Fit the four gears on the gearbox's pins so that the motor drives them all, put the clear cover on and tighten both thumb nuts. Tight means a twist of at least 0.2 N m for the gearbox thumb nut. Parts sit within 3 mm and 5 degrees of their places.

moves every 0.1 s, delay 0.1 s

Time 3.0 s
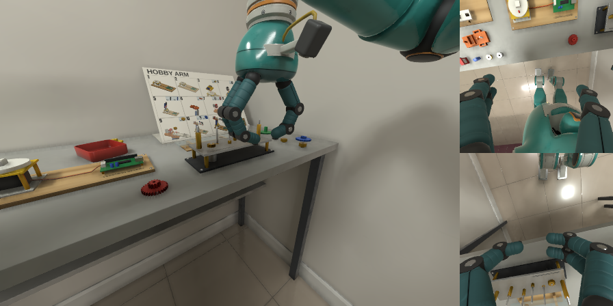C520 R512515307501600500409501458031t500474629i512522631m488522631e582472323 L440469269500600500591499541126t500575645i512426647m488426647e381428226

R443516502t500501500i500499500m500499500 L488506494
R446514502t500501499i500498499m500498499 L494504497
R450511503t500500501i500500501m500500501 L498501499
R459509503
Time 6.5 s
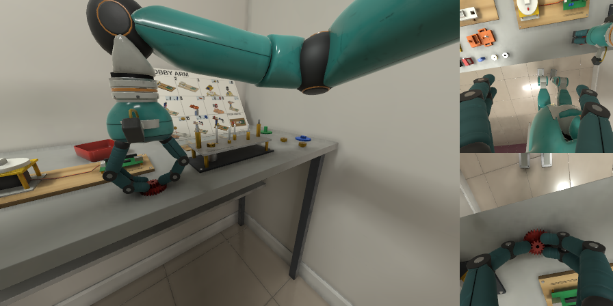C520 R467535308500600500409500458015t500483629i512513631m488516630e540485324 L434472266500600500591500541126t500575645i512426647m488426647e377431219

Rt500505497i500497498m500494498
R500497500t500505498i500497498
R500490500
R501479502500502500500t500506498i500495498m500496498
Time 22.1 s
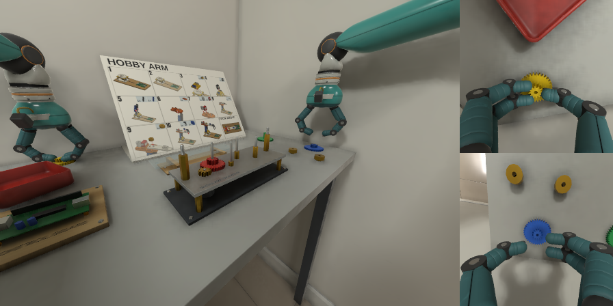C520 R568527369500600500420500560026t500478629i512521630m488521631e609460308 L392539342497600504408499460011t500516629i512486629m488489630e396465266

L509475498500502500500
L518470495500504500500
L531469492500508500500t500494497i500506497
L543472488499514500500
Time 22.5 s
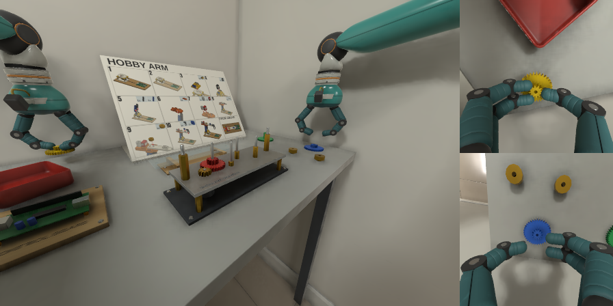C520 R568527369500600500420500560026t500478629i512521630m488521631e609460308 L396529341497600505407499463010t500515629i512486631m488490630e394459264

L551477487499521500500
L554482487500525500500t500493496i500507497m500506497
L554486486500528499500t500492495m500507496
L554488486499529499500t500491495i500508497m500508496e508488504
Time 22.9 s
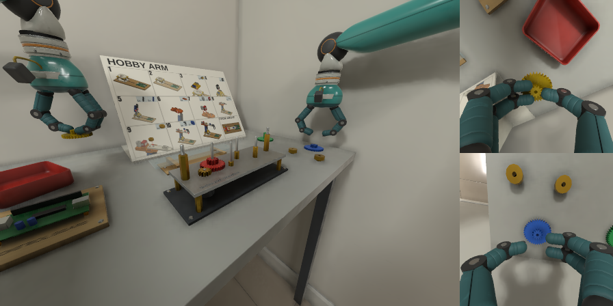C520 R568527369500600500420500560026t500478629i512521630m488521631e609460308 L417518336497600505400498491010t500515629i512487630m488490630e393451262

L554490486499530499500t500492496i500507497m500507496
L556491486499530500500t500494497i500505498m500506497
L556493486500530500500
L556494486500530499500
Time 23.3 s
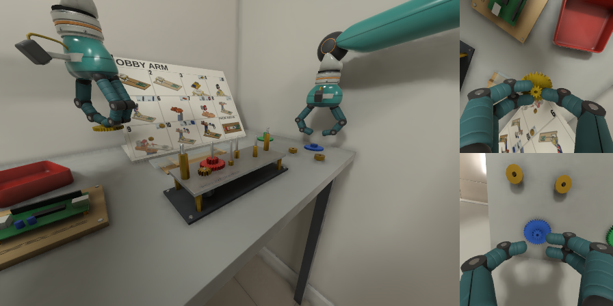C520 R568527369500600500420500560026t500478629i512521630m488521631e609459308 L441513330500600505407498536010t500515629i512487630m488490630e398446265

L555495486499529499500
L556496486499529500500
L556497487500528500500
L555499487500526499500
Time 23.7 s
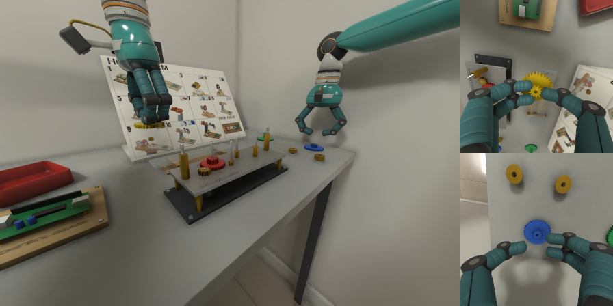C520 R568527369500600500420500560026t500478629i512521630m488521631e609459308 L466511323502600504432498573010t500516629i512487631m488490631e408445271

L552499487500521499500
L548500488500515500500e533496511
L541501490500509500500
L532503492500505499500
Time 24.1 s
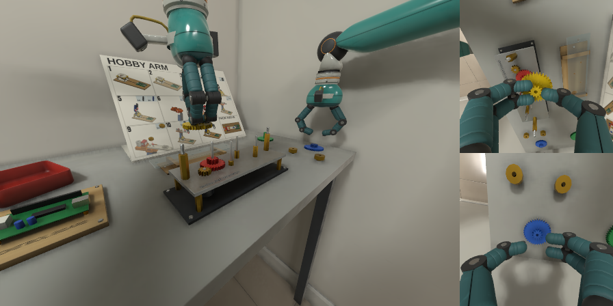C520 R568527369500600500420500560026t500478629i512521630m488521631e609459308 L489510317503600503459498591010t500516629i512487631m488490630e422445277

L523504495
L514503497
L507502498
hold
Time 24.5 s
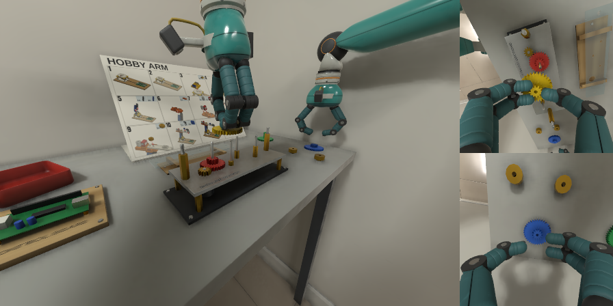C520 R568527369500600500420500560026t500478629i512521630m488521631e609459308 L500512315504600503463499593010t500516629i512487631m488490630e430445280

hold
hold
L500501501500501500500
L501503501499503500500
L501504502498503501500
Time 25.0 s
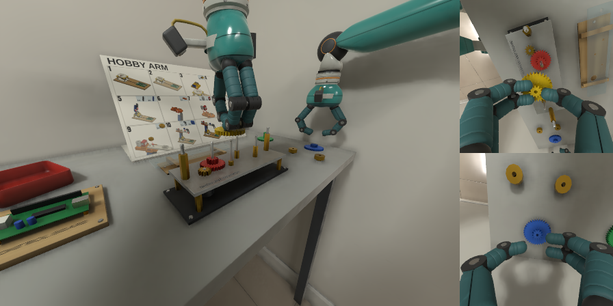C520 R568527369500600500420500560026t500478629i512521630m488521631e609459308 L501512315505600503464499593010t500516629i512487631m488490630e431446280

L501505502498503501500
L501505501498503500500
L500505501
L500504501
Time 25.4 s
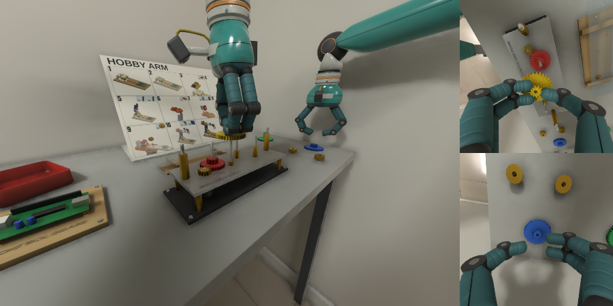C520 R568527369500600500420500560026t500478629i512521630m488521631e609459308 L501514315504600500468501595010t500516629i512487631m488490630e432448280

L500505500
L501505500
L501505500
L500506500
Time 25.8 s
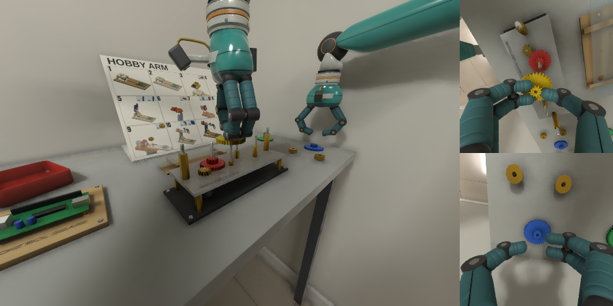C520 R568527369500600500420500560026t500478629i512521630m488521631e609459308 L501516315504600500468501595010t500516629i512487631m488490630e432449281

L500506500
L500505500
L500505500
L500505500
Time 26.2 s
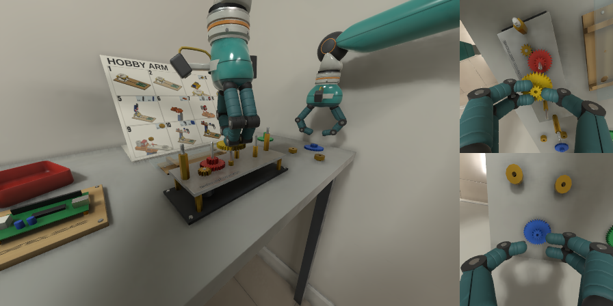C520 R568527369500600500420500560026t500478629i512521630m488521631e609459308 L501519315504600500468501595010t500516629i512487631m488490631e433451281

L500505500
L500505500
L500505500
L500505500
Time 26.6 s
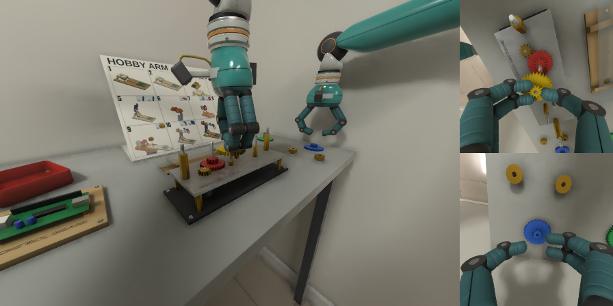C520 R568527369500600500420500560026t500478629i512521630m488521631e609459308 L501521315504600500468501595010t500516629i512487631m488490631e433452281

L500506500
L500506500
L500505500
L500505500
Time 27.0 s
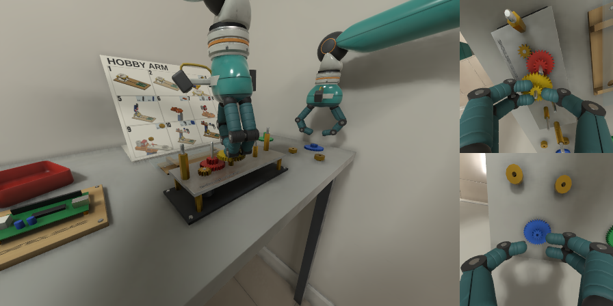C520 R568527369500600500420500560026t500478629i512521630m488521631e609459308 L501524315504600500468501595010t500516629i512487631m488490631e433453282

L500505500
L500504500
hold
Lt500493496i500506497
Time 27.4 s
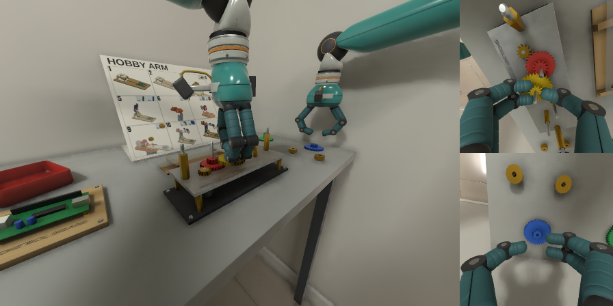C520 R568527369500600500420500560026t500478629i512521630m488521631e609459308 L501525315504600500468501595010t500515629i512487630m488490630e433454282

L500500500t500492495i500507496m500507496
hold
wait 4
R500505501 L500499499t500496498i500504498m500504498
R500510501 Lt500500501i500501500m500501500
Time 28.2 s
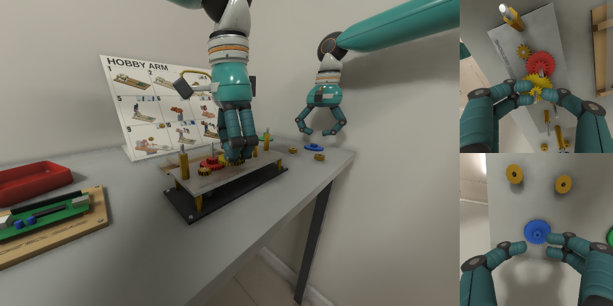C520 R568527369500600500420500560026t500478629i512521630m488521631e609459308 L501525315504600500468501595010t500516629i512487630m488490630e433454282

R500514501 L500498500t500501500i500498500m500498500
R500515501 L500495500t500503500i500497500m500497500
R500515500 L500490500t500504499i500496500m500495500
R500512499 L499484500t500507501i500493500m500490500
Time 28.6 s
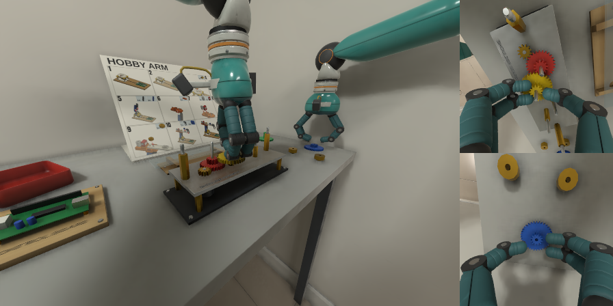C520 R568534370500600500420500560026t500478629i512521630m488521631e609462309 L501523315504600500468501595016t500519630i512484631m488487631e433453281

R500508499 L497477500t500504500i500495500
R500506500 L492473499m500494500
R500504500 L477474497
R500503500 L461479496
